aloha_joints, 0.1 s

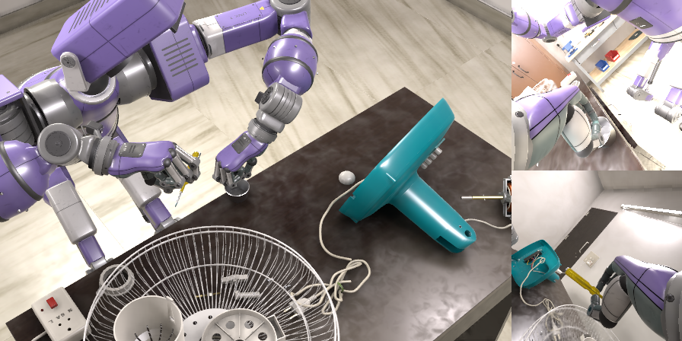R joints 143 53 -72 128 -116 48 -135, 519 -11 292, 48 39 -78, 52 60 61, 2, tips 20 34 107, 19 56 108, 6 45 63, -10 43 55. L joints -21 100 56 131 -54 56 116, 369 177 38, 6 -10 -99, 17 98 -8, 0, tips 18 -36 106, 19 -54 108, 6 -43 68, -10 -41 61. Torso joints 213. Camera 1203 -369 1143, -55 40 -73, 61 79 -3
[-0.361, 1.753, 0.974, 2.285, -0.941, 0.985, 2.021, 0.00, 0.018, -0.036, 0.106, 0.019, -0.054, 0.108, 0.006, -0.043, 0.068, -0.010, -0.041, 0.061, 2.493, 0.920, -1.265, 2.234, -2.022, 0.832, -2.353, 0.02, 0.020, 0.034, 0.107, 0.019, 0.056, 0.108, 0.006, 0.045, 0.063, -0.010, 0.043, 0.055, 0.213]

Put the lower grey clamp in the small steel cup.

[-0.368, 1.762, 0.969, 2.273, -0.939, 0.978, 2.008, 0.00, 0.018, -0.038, 0.106, 0.019, -0.051, 0.107, 0.006, -0.043, 0.068, -0.010, -0.041, 0.061, 2.493, 0.920, -1.265, 2.234, -2.022, 0.832, -2.353, 0.01, 0.020, 0.041, 0.103, 0.020, 0.049, 0.103, 0.006, 0.045, 0.063, -0.010, 0.042, 0.056, 0.213]
